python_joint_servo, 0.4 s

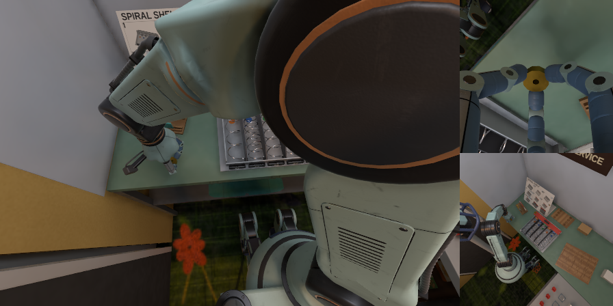R joints -53 18 107 -12 49 42, 269 362 91, 0 -1 -100, 95 30 0, 21, tips 0 -19 145, 16 9 144, -15 9 144. Torso joints 174. Base. Camera 40 205 602, 42 -4 -90, -9 -100 0
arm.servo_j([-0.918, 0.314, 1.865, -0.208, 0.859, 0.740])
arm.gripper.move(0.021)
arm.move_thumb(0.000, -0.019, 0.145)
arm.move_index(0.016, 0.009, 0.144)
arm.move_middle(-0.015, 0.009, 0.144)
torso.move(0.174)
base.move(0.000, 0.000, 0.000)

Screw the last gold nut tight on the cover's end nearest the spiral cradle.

arm.servo_j([-0.685, 0.149, 1.930, -0.155, 0.925, -0.016])
arm.gripper.move(0.006)
arm.move_thumb(0.000, 0.004, 0.132)
arm.move_index(-0.009, -0.006, 0.127)
arm.move_middle(0.011, -0.005, 0.126)
